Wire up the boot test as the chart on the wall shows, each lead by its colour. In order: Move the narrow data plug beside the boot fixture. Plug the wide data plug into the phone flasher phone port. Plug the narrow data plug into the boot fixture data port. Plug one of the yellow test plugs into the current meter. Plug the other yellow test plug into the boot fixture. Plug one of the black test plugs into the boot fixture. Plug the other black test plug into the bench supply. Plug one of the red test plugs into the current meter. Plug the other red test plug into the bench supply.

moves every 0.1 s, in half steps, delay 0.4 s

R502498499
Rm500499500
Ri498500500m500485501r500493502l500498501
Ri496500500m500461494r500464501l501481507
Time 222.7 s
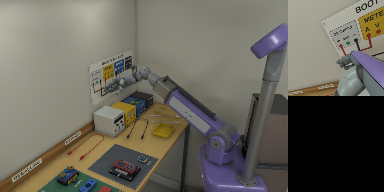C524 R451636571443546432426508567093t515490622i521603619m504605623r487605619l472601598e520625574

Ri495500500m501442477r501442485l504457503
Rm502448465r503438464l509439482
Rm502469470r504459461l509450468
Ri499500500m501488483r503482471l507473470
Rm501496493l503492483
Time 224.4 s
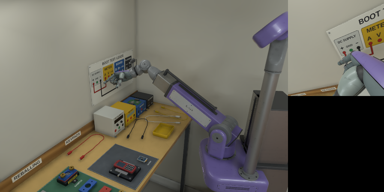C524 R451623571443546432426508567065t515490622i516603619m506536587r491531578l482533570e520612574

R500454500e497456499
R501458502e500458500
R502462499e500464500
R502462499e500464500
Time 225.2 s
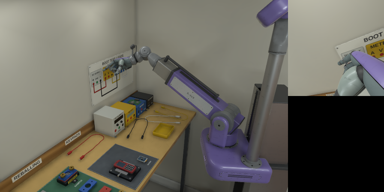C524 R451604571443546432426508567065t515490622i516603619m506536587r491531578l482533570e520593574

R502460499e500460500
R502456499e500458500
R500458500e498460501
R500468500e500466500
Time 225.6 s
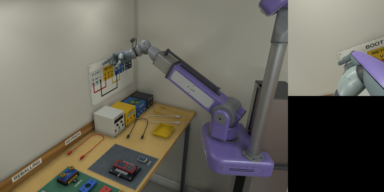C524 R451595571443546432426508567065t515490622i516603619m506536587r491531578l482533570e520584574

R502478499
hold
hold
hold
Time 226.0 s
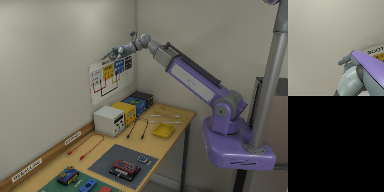C524 R451587571443546432426508567065t515490622i516603619m506536587r491531578l482533570e520576574

hold
hold
B496507500
B489518500
B482530500
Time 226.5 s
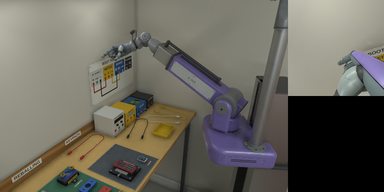C524 R451586571443546432426508567065t515490622i516603619m506536587r491531578l482533570e520575574

R505494492 B477539500
B474544500
B474544501
B477539501
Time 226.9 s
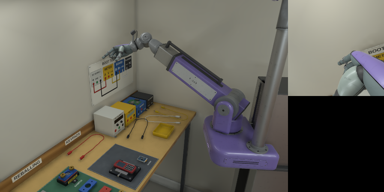C524 R455587564443546432426508567065t515490622i516603619m506536587r491531578l482533570e524575567

B481532500
B488520500
hold
hold
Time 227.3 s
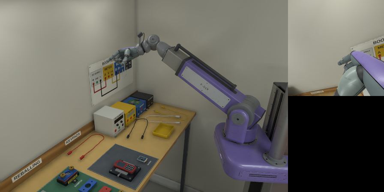C524 R464586544443546432426508567065t515490622i516603619m506536587r491531578l482533570e532575548

hold
hold
hold
hold
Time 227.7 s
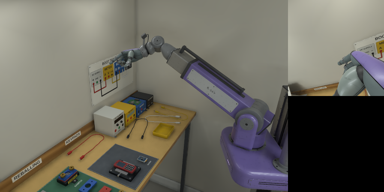C524 R466586539443546432426508567065t515490622i516603619m506536587r491531578l482533570e535575543

hold
R503500503
R513504512504498499500t500504500i500497501
R526512524507496495500t500508500i500494502
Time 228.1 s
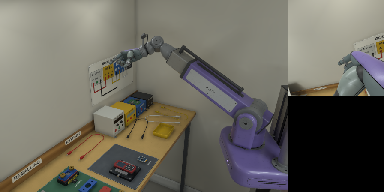C524 R466586539443546432426508567065t515490622i516603619m506536587r491531578l482533570e535575542

R541528540514490492500t500510500i499491503
R550544552521486488500t500511500i499490503
R557558559527480486500t500510496i499489497
R562566562532478483500t500512489i500489491
R563572564534476483500t500510487i501489485
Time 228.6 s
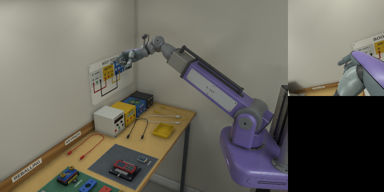C524 R470588542446550432425507566057t515495622i516599620m506536587r491531578l482533570e538576547

R563574564534476483500t501509488i502490486
R563574564533476485500t501508492i502490491
R562574562533476485500t501509495i501490497
R562574562532478488500t501510497
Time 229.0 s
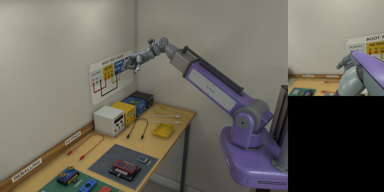C524 R483602555461568438417503555036t515510616i515585616m506536587r491531578l482533570e544580558

R562572562528478489500t501506498i501495500
R563574564527480492500i501496500
R562572562523482493500t500502500
R559568559519486495500t500502500
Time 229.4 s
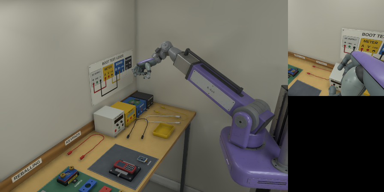C524 R496618568479584450409501541019t516520605i517573605m506536587r491531578l482533570e550587568

R554562552513490495500t500499500i500499499
R541546540t501504498i501493497m500500498r500499498l501499499
R529530530504498499500t500501500i499500500m500501500r500500499l501500500
R514514514t500502499i500498499m499500500
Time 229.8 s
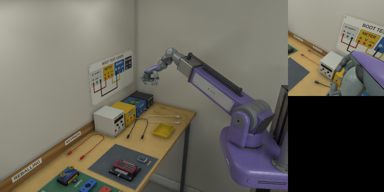C524 R510634582489592463404500528011t517526604i518568606m506536587r491531578l482533570e558597577

R506504504t500500501i499503502m500500501
Ri500502501m500500501l500500501
hold
Ri500501500
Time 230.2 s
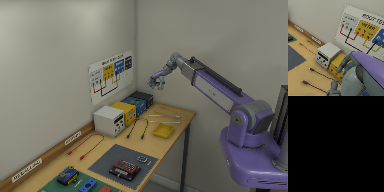C524 R518643590491594467403500524008t518528603i518565604m507536586r491531578l482532570e562603582

R499498498
hold
R499496496
hold
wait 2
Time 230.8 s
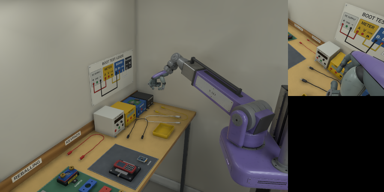C524 R518644590492594467403500524009t518528604i518567605m506536587r491531578l481532571e562603582

R503510501508496499500
R505524502517488500500t500501500i500499500
R510546505526478501500t500504499i500496499m500500499l501500500
R514566509532468500500t500501500i500499500m499500500
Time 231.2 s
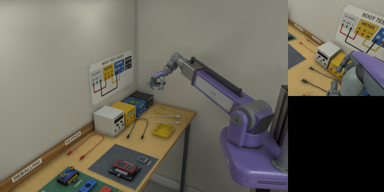C524 R518643590492594467403500524009t518528604i518567605m506536587r491531578l481532571e562602581

R520580512535458502500m499500500
R525586514534452504500t500499500m500500501
R530582516527448504500
R532578518523444504500
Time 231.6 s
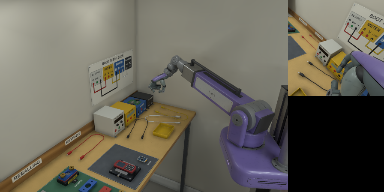C524 R520652592495598483401497510005t518530604i518565605m506536586r491531578l482532570e563608580

R534572517519442504500
R537568518515440505500
R537562518511438502500
R539558519509438501500
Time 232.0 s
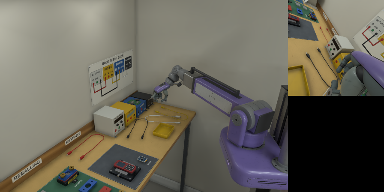C524 R526670596495600501404495472007t518529604i518566605m506536587r491531578l482532570e565622584

R539554517507438497500
R541548518505438496500
R541544518504438494500
R543540518505440492500
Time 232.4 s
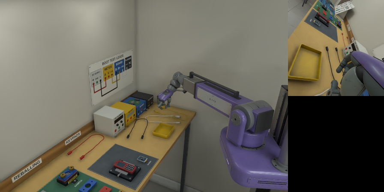C524 R533684600490599507426497433007t518529604i518566605m506536587r491531578l482532570e567633595

R542538516506442489500
R540532515506448487500
R530524512505460490500
R522518507503474492500
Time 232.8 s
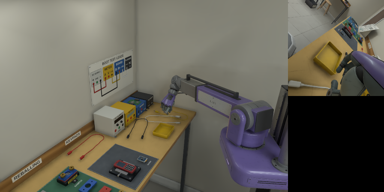C524 R542694603490599506461502408007t518529604i518566605m506536587r491531578l482532570e565640604

R511510502502488495500
hold
hold
hold
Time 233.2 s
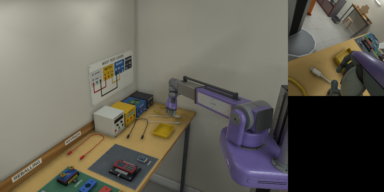C524 R549700606494600507491506401007t518529604i518566605m506536587r491531578l482532570e561645608

R511512496496500495500
R522528491493500492500
R528540489490502491500
R526544490491502493500
R517542494493500494500
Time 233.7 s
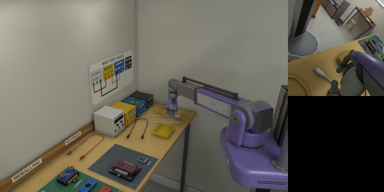C524 R550701606495600507492507401007t518529604i518566605m506536587r491531578l482532570e561646608

R507534495t500502500i500498500
R499518498t500505500i501495499
R500510500
hold
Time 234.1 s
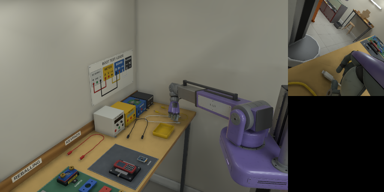C524 R556709604501600501492501400007t518529604i518566605m506536587r491531578l482532570e563655609

R500510500i500497501
Rt500502501i500497501
Rt500502501i500497501
Rt500500501i499501501
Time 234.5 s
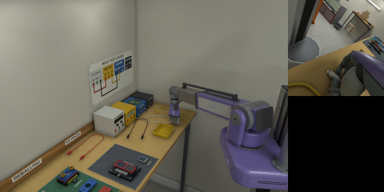C524 R556712604502600500492500400001t517533603i519562603m506536587r491531578l482532570e563657609

Rt501501500i500499500m500499498r500499498l501500499
Rt501503499i500497499m500498496r500499496l501499496
Rm500498496l502499496
Rt501503500i501496500m500498496r500499496l502499496
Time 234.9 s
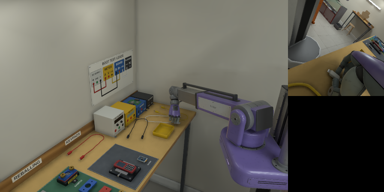C524 R556712603502600500492500400000t517534603i519559603m506536587r491531578l482532570e563657609

Rm500498496r500499496l502500496
Rm500498496r500499496l501499496
R500498500t500502499m500499496r500499496l501499496
R500488500i500496499m500499496r500499496l501499496
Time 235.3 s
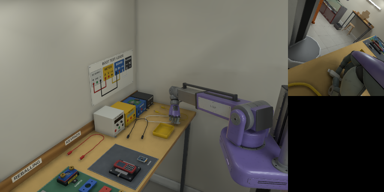C524 R556712604502600500492500400000t517536602i519559602m506535584r492531575l483531567e563657609

R499480503500504500500m500499496r500499496
R495476504500512500500m500499496r500499496
R488476509500528500500m500499496r500499496l500501499
R482478513502542499500m500500496r500500496l500501499
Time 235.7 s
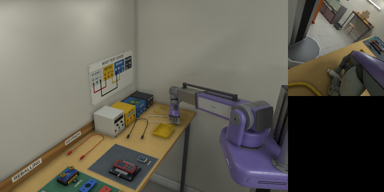C524 R556712604502600500492500400000t518536603i519559604m506533579r492529571l484530562e563656609

R477478519501552497500
R476480520499558498500m500500497r500500497l500501499
R474482521499562498500
R474484521499562496500m500501498r500500497
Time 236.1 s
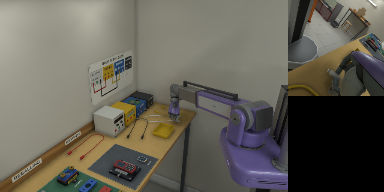C524 R554707605502600500478500402000t518536604i519559604m507532574r492528567l484530558e565652611

R474484523499562496500
R476486522499562498500
R476488520497562499500
R476488520497560497500
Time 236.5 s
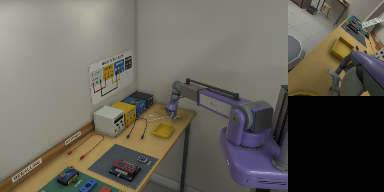C524 R549704610505600498440501420000t518536604i519559604m507532571r492528565l483531557e569649612

R476490520497560497500
R476490520497562499500
R476492520496560500500
R476492520496560500500
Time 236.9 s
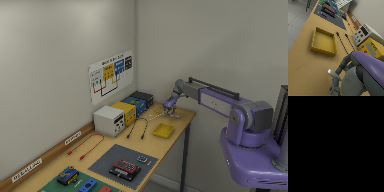C524 R544701614505600493412501453000t518536603i519559604m507533570r492528564l483531556e572647610

R476494520496562500500
R477494519496562501500
R477496519496562501500
R476496520496562501500
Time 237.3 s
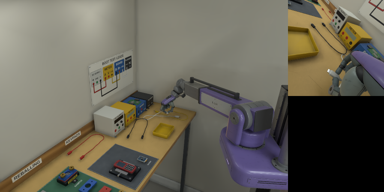C524 R539699619503599487400502496000t518536603i519559604m507533570r492528564l483531556e573645606

R476498520496560501500
R476498520495560504500
R477500519495560504500
R477502518497562503500
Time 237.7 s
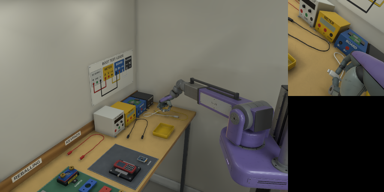C524 R534698623496598483408503539000t518536603i519559604m507533570r492528564l483531556e571645600

R475502518497562503500
R475504518498560505500
R476506520498560507500
R475506518498562507500
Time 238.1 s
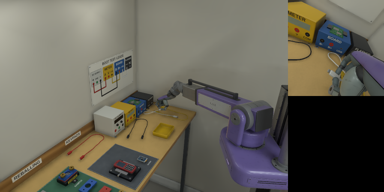C524 R528698628486597483434504575000t518536603i519559604m507533570r492528564l483531556e566645595

R475506518498562507500
R473508519498560507500i501495497
R472512522498560507500
R472514522501562508500
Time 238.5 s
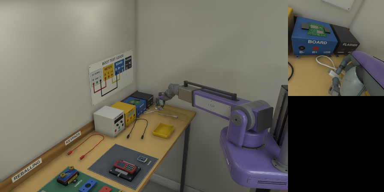C524 R523699633475596489472504596000t518536603i519559604m507533570r492528564l483531556e557647590

R470516522501560508500
R469516520501554508500
R473516519502540506500
R477516513501526504500
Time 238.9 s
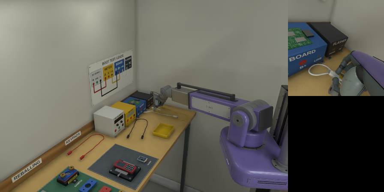C524 R517702638467594500515505599000t518536603i519559603m507533570r492528564l483531556e544650589

R488510507501512502500
hold
hold
hold
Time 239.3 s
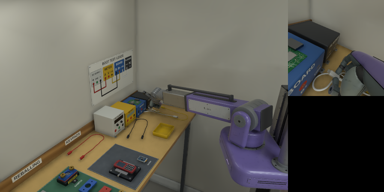C524 R511705642465593513547506588000t518536603i519559603m507533570r492528564l483531556e533654591

hold
hold
R502498499
hold
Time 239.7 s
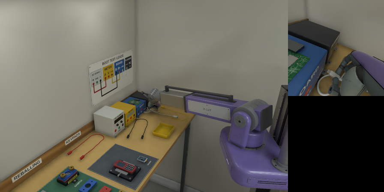C524 R510706643465592514550506586000t518536603i519559603m507533570r492528564l483531556e532654591

hold
hold
R489498500502502499500
R477496502
R474496504t499502499
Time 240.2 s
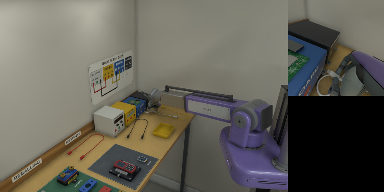C524 R510706643465592514550506587000t518536603i519559603m507533570r492528564l483531556e532654591

R480498503500502500500
R488498502
hold
R494498500
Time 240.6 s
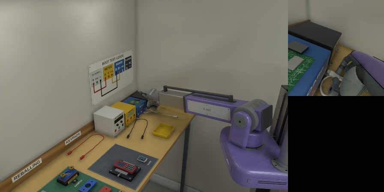C524 R506706644465593515551505586000t517536603i519559603m507533570r492528564l483531556e528654591

R494500502
R493500503
R494498500t501504498i501495498
R496498500
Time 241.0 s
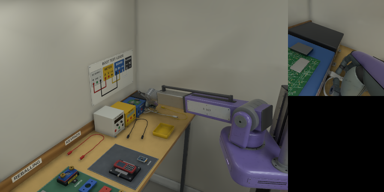C524 R505706644465593515551505586000t516536604i519559603m507533570r492528564l483531556e527654592

hold
R497500499
hold
hold
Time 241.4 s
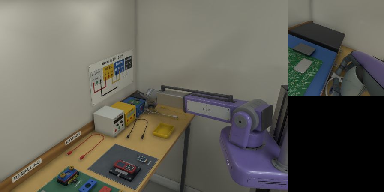C524 R504706645465593515551505586000t516536604i519558603m507533570r492528564l483531556e526654592

hold
hold
R509498495
R518496487499498498500
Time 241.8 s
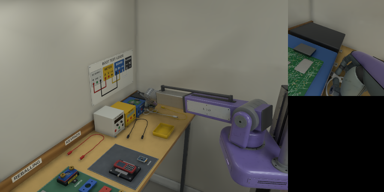C524 R504706645465592515551505586000t516537604i519558603m507533570r492528564l483531556e525654592

R526494477498492494500
R527494470495482491500
R525494460492470486500
R527494453490458480500
R527492449491454476500
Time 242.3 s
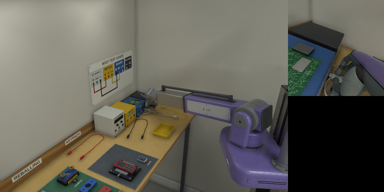C524 R506705643466593515550505586000t516537604i519557603m507533570r492528564l483531556e528653590

R527492447493454475500t501505497i500497499
R524494446494452474500
R525498448495454476500
R524504457497460480500
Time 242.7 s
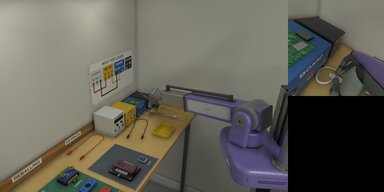C524 R512705634475597502529505596000t516537604i519557603m507533570r492528564l483531556e536650585

R521512464497466482500
R518518469498472484500
R515520473497474486500
R514516475498478490500
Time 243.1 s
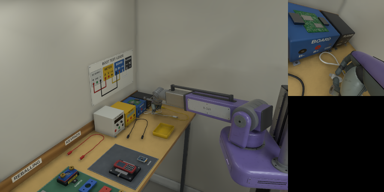C524 R517704623494600493497507600000t517537604i519558604m507533570r492528564l483531556e541648578

R512512480499484492500
R506508489500490494500
R503502497499496498500
hold
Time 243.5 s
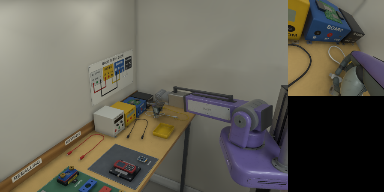C524 R521708617506599491478510597000t517537604i519558604m507533570r492528564l483531556e544650575

hold
R499502498505498507500
R499504498507496512500
R502506499508494516500
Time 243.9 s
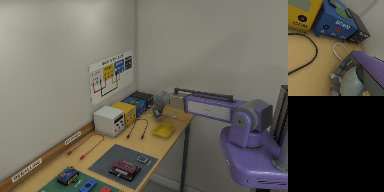C524 R523709615510599492472511595000t517537604i519558604m507533570r492528564l483531556e544651574

R502506499508494514500t501503498
R502504499504496509500t500501499i500499499r500500499
Rt500499500i500501500r500500501
Rr499500500
